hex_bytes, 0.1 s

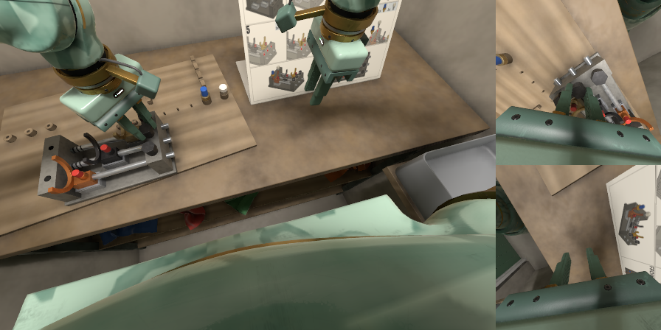R 138 285 294, -1 100 0, -15 0 99, 30. L -212 306 218, -1 100 0, -50 0 -87, 23. Base. Camera 1252, 0 91 41, 100 0 0

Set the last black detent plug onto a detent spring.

800800800800800800B968087F4800807801AD5FCB800800800
